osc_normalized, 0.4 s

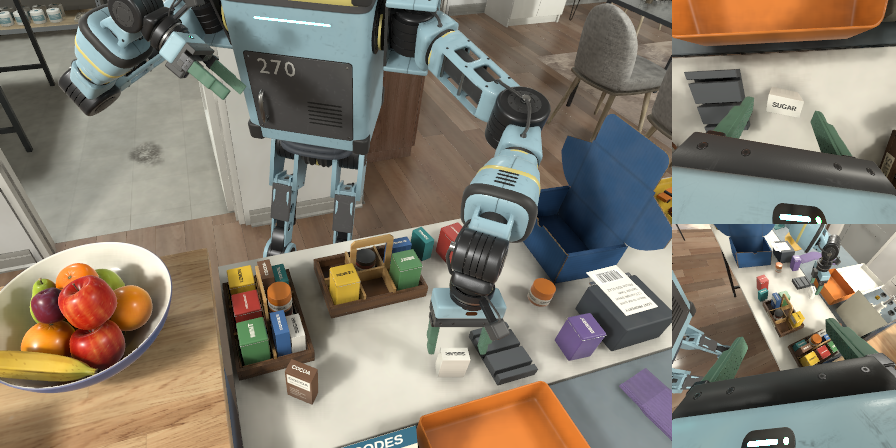R 351 -43 394, 8 81 -58, 91 18 38, 110. L 578 447 79, 13 3 -99, 26 -96 0, 81. Base. Camera 1069 342 786, -71 -18 -68, -25 97 1

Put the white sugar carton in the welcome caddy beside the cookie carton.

[0.000, 0.000, 0.000, 0.000, 0.000, 0.000, -1.00, 0.017, 0.006, -0.171, 0.000, 0.000, 0.000, -0.47, 0.000, 0.000, 0.000]
